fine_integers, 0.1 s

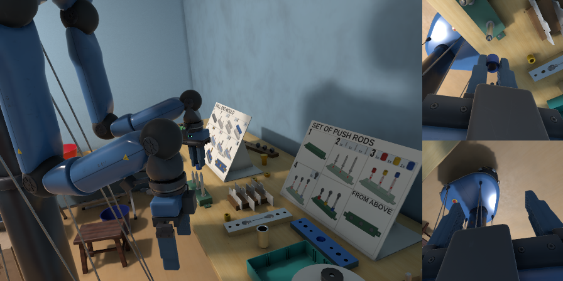R 341 -340 197, 0 0 -100, -22 -98 0, 94. L 399 149 171, 0 -1 -100, 82 -57 1, 19. Base. Camera 402 -856 573, 5 95 -31, 99 -8 -10
34055,-33968,19693,31197,-3415,-30,9400,39903,14880,17131,27766,14456,-72,1936,0,0,0

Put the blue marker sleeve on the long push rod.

34077,-34010,19667,31195,-3414,-36,9400,40235,16994,16649,27830,14492,2,14,-4,-13,1
